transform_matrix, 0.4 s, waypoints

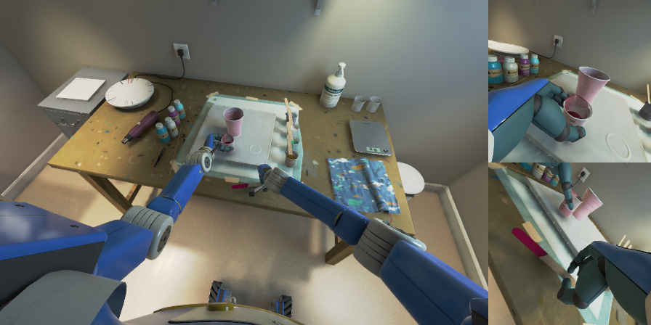R 598 22 24, 5 0 -100, 94 34 5, 7, tips 17 29 106, 19 57 108, 6 44 66. L 734 199 84, 56 -60 -56, -73 -68 0, 47, tips 15 -14 124, 21 -76 125, 4 -76 125. Camera 127 14 788, 59 11 -80, 18 -98 0
right matrix: -0.335 0.941 0.047 0.598 0.942 0.336 0.004 0.022 -0.012 0.046 -0.999 0.024; gripper: 0.007; thumb: 0.017 0.029 0.106; index: 0.019 0.057 0.108; middle: 0.006 0.044 0.066
left matrix: 0.387 -0.731 0.562 0.734 -0.412 -0.683 -0.604 0.199 0.825 0.002 -0.565 0.084; gripper: 0.047; thumb: 0.015 -0.014 0.124; index: 0.021 -0.076 0.125; middle: 0.004 -0.076 0.125

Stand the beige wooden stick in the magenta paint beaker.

right matrix: -0.441 0.877 0.191 0.602 0.887 0.458 -0.058 0.026 -0.138 0.144 -0.980 0.086; gripper: 0.003; thumb: 0.017 0.030 0.105; index: 0.020 0.053 0.106; middle: 0.006 0.044 0.067
left matrix: 0.369 -0.750 0.549 0.730 -0.425 -0.661 -0.618 0.199 0.827 -0.005 -0.563 0.114; gripper: 0.032; thumb: 0.017 -0.025 0.123; index: 0.021 -0.069 0.124; middle: 0.004 -0.071 0.124
